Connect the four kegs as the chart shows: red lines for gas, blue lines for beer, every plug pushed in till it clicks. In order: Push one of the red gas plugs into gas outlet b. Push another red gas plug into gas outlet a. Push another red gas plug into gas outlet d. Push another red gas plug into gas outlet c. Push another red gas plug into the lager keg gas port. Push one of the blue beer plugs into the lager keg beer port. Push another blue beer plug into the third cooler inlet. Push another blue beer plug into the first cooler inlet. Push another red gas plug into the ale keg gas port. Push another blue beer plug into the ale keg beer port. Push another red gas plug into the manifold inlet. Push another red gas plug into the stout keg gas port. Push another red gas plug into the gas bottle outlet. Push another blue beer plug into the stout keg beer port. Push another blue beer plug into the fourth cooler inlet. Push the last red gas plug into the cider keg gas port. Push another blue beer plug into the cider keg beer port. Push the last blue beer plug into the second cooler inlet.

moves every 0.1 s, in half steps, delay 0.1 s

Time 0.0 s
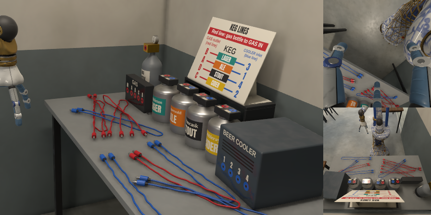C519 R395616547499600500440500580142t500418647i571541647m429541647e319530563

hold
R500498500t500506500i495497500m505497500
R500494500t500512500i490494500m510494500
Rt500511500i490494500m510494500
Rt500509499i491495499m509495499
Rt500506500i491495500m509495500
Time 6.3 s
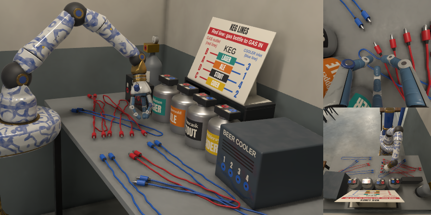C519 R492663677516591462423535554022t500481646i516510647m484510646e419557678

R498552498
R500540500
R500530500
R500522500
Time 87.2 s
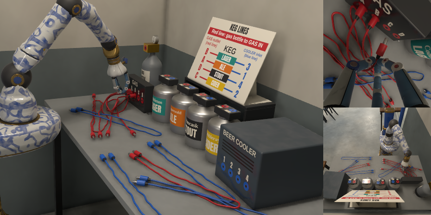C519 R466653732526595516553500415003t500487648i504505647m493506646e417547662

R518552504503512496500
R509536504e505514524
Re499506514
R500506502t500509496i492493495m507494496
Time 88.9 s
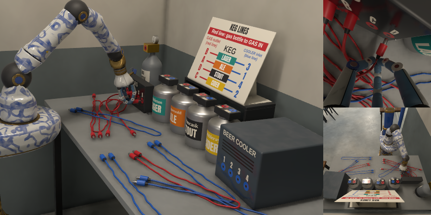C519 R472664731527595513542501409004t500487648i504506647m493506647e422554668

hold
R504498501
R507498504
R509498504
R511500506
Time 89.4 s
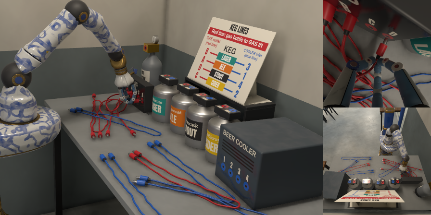C519 R473664732527595513542501409004t500487648i504506647m493506647e423554668

R511500506
R507500506
R504498503
Rt500508497m506495497
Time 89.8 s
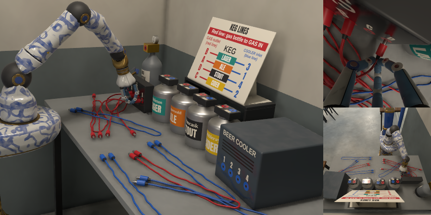C519 R475664732527595513542501409004t500487648i504506647m493506647e424555669

Rt500509496i493493495m507494496
R502500500i492492494m508494495
Rt500510495i491491493m509493494
R504500503t500512494i489490492m510492493
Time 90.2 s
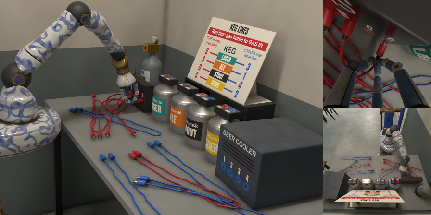C519 R475664733527595513542501409003t500487648i504506647m493506647e424555668

R505498505m511492493
R507498506
R509498506
R511500506
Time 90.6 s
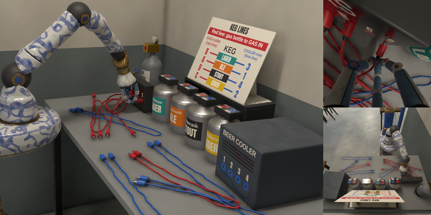C519 R476664733527595513542501409003t500488647i504506647m493506646e425556669

R509500506
R509500506
R511500506i489490492
R513500507
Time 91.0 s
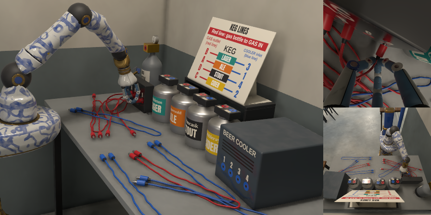C519 R477664734526596513542501409003t500488647i504506647m493506646e425557669

R515500507
R515500507
R517498507
R517498507
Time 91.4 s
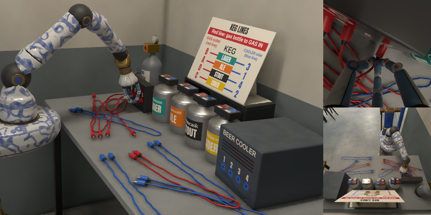C519 R478664735526596513542501409003t500488647i504506647m493506646e426558669

R517498507
R518500510
R518500510
R518498510
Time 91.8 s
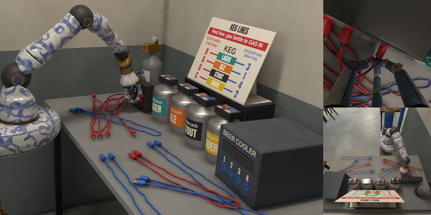C519 R479664735526596513542501409003t500488647i502507646m491505647e427559670

R519498508
R519500508
hold
Rt500509496i497491497m515496494
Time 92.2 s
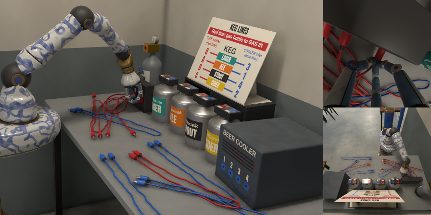C519 R480664736526596513543501410005t500488647i498506644m486503648e428560670

Rt500508497i500492499m513497495
hold
R511502504
R506502501
R500502498
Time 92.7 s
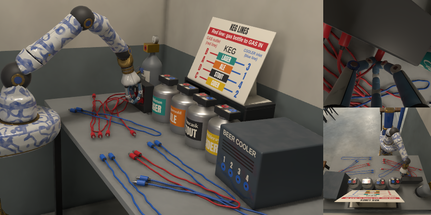C519 R480664736526596513543501410006t500488648i497506645m486504649e428560670

R496502497
R495502497
R496502497
R498502498500500500500
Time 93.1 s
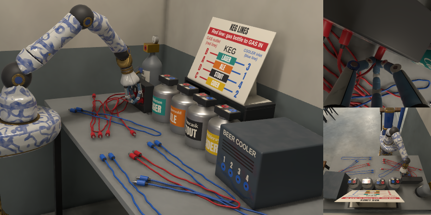C519 R480664735527595513542501409005t500488648i499506646m487506648e427558669

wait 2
Rt500507496i498495497m511495494
Rt500501498i505499499m505499497
Rt500495499i513504501m498502498
Rt500493499i515505501m495504498
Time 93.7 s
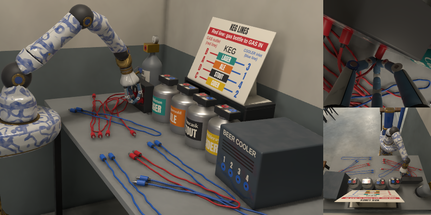C519 R479664735527595514543501410006t500487647i502506645m488507648e427558669

Rt500493500i515504501
Rt500496500i513502501m495502500
Rt500499500i511501501m498501500
hold
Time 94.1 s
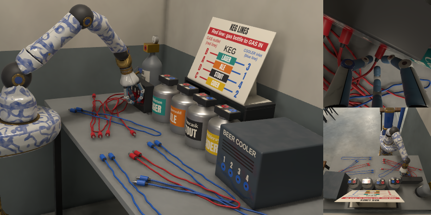C519 R479664735527595514543501410024t500480647i518510646m483510646e427558669

R498492498i499500500
R495478495i496499500
R490458478
R487438453500496502500i497499500
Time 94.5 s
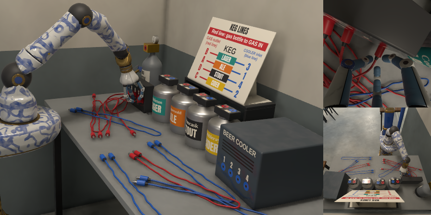C519 R479662735527595514543501410025t500481646i520511646m483510646e426557668

R493438421499492504500
R505456393498486508500
R515476375500480512500e512484382
R521490367499476514500e525504366
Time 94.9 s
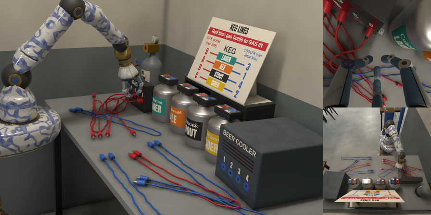C519 R478650716523596515549502413023t500481646i517510646m483510646e421548654

R525496364501474515500e525518364
R525498366501470515500e523532366
R525498366503468515500
R525498366505468515500
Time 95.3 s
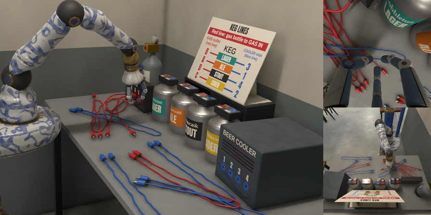C519 R482649692512597519563507422023t500481646i517510646m483510646e426550627

R523500366505468515500e510558382
R523500368507468516500
R525500366507468516500
R525500368507468514500
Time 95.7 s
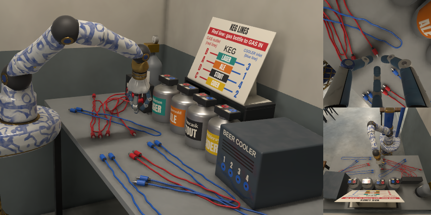C519 R487649661495597525579519442023t500481646i517510646m483510646e427561603

R523500368508470512500
R523500366508472512500
R523502366508474512500
R523504368508476510500
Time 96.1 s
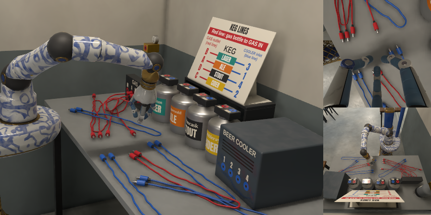C519 R491648634482594528587529461023t500481646i517510646m483510646e427572589

R520516382507482507500
R515532407503488505500
R510542441501492504500
R504538472
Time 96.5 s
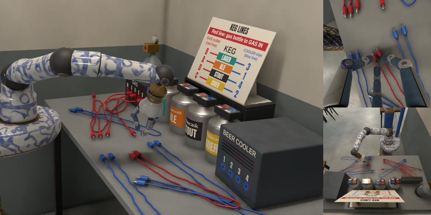C519 R494652612474592531590534473023t500481646i517510646m483510646e430584585

R502526492
R500512498
hold
hold
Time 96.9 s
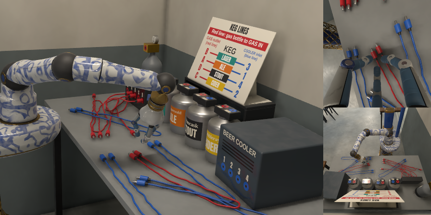C519 R495657610473591530590535474023t500481646i517510646m483510646e431588584

hold
R500512502
R502528502
R502548500
R500560500
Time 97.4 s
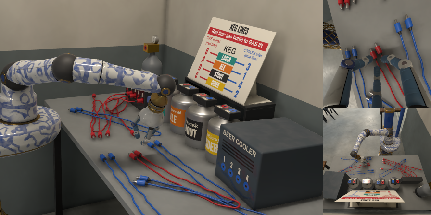C519 R495660610473591530590535474023t500481646i517510646m483510646e432589584

R500562500
R500554500
R500540500
R500530500
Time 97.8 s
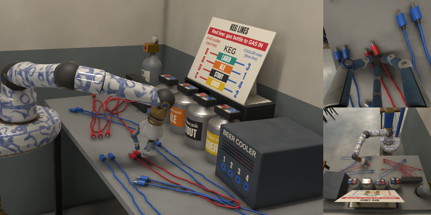C519 R495672610473591530590535474023t500481646i517510646m483510646e433595583

R500522500
R500518500e502502502
R500514500m500500501
R500512502
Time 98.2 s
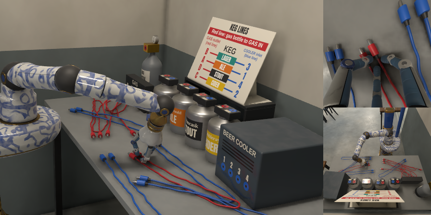C519 R495677610473591530590535474022t500481646i517510646m484509645e434597583

Rm497504504
R500508502500498500500m495506504
Rm494507505
Ri500501501m493508505
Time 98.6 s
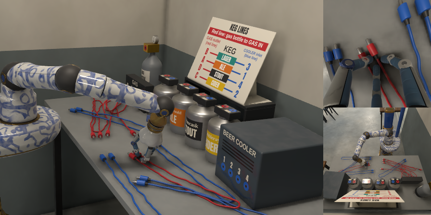C519 R495678610473592530590535474018t500481646i517509646m488505644e434597584

Rm492509506
Rt500505500i496499501m499503504
Ri496498500m500502503
R498508502t500505500i495498500m501502502
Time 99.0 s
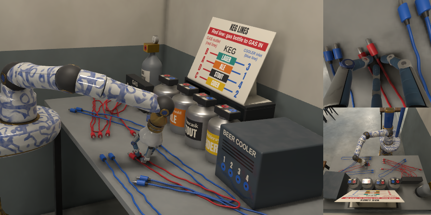C519 R495677610473592529590534474017t500482646i516509647m488505644e434597584

Rt500505500i495498500m502502502
Rt500505500i495499500m501502502
Rt500505500i495499500m501501502
Rt500506500i494499500m502501502
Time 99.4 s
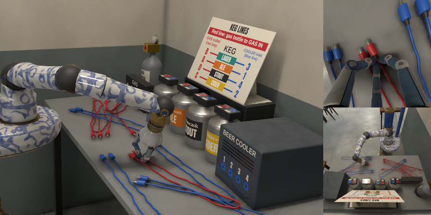C519 R495678610473592530590534474008t500488647i513505647m491503645e434597584

Rt500506499i498501499m502500501
Rt500508499i498501499m501501501
Rt500508499m499502501
Rt500508498
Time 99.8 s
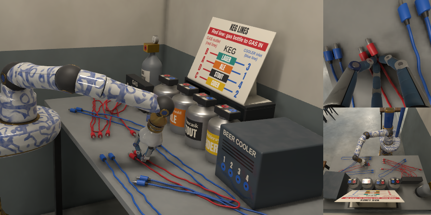C519 R495677610473592530590535474005t500491648i513506647m493503646e434597584

Rt500506496i493498497m503499499
Rt500509495i488495495m508496497
Rt500512493i485493493m511494494
R500502502
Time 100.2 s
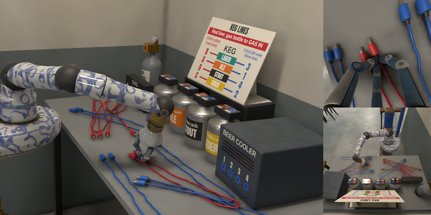C519 R495677610473592530590535474003t500493648i513506647m493502645e434598584

R498494502
R500476500
R503452496t500510494i487494494m509497495
R505436495t500508496i491496496m505498497
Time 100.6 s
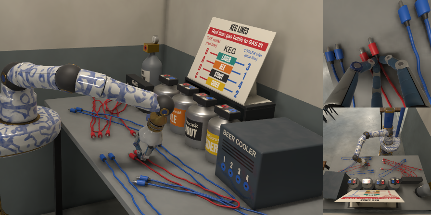C519 R495676610473592530590535474002t500493648i513506647m494502645e434596584

R506428493t500507497i492497497m504499498
R506434491
R506452491i491496497m505499498
R505474495t500508496i490495496m507498497
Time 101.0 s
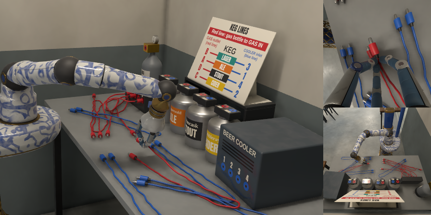C519 R496662608473592530590535474003t500493648i513507647m493502646e433590585

R502490500t500506497i491496497m505499498
Ri491496496
hold
R500500500
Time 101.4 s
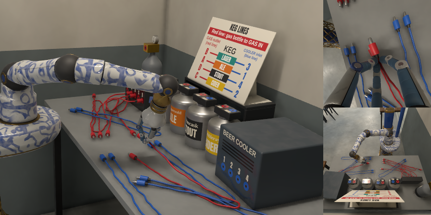C519 R497658608473592530590535474003t500493648i513507648m493503646e433589586

R500498500
R499488504
R498476512
R491470537498508502500
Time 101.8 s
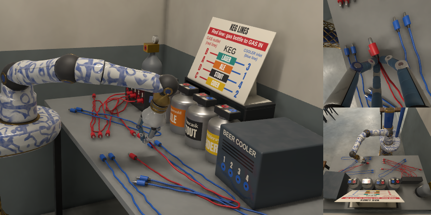C519 R497657608473592530590535474003t500494648i513507648m493503646e433589586

R483468566497516505500
R476476591494524509500t500507496i491495496m506498497
R473486605492532511500t500508496i490494495m507497496
R470492610488542508500t500509495i488494494m508496495
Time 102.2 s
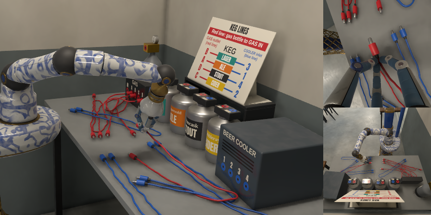C519 R494652620473592530586537464003t500494648i513507648m493503646e431582587

R470494610487548505500i487493494m509496495e488458518
R469496612487552504500t500510494i486492493m510495494e489458522
R469498612487556502500t500511494i485492492m511494493e490452531
R469498612488560500500e490456531
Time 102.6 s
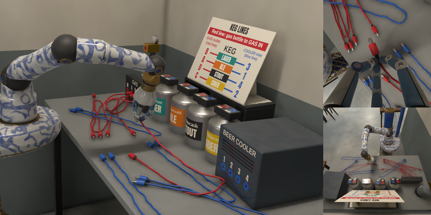C519 R488651644478593528567535435003t500494648i513507648m493503646e429573592

R469498612490562498500m511495494e492454539
R469498612493562496500e491446555
R469498614493564494500e492448562
R467498614495562493500e492450570
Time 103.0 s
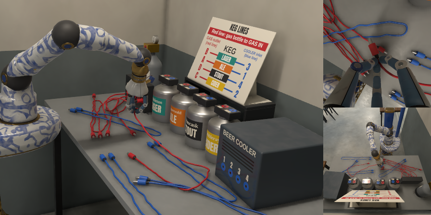C519 R482650667491596527533528410002t500494647i513507647m494503646e428562602

R469496612498560491500e487446585
R469496612500558492500e480444600
R469498614500556490500
R469498612502550488500
